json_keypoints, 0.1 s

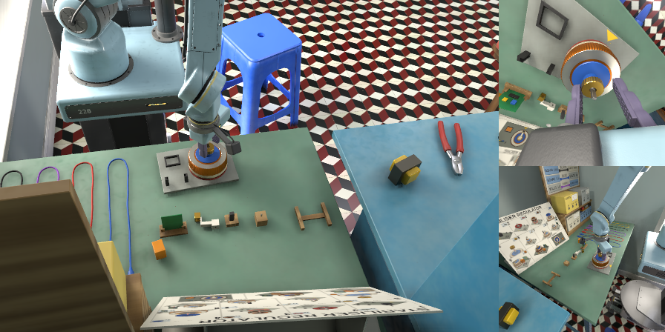R 387 229 80, 0 0 -100, -74 67 0, 42. Base. Camera 1067 154 875, -61 16 -78, 20 98 5
{"arm": {"points": [387.0, 229.0, 199.8, 410.1, 208.6, 79.8, 364.3, 250.1, 79.8]}, "base": [0.0, 0.0, 0.000]}

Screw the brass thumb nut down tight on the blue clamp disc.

{"arm": {"points": [390.7, 224.5, 199.8, 414.2, 204.5, 79.8, 367.6, 245.2, 79.9]}, "base": [-0.2, 0.0, 0.000]}
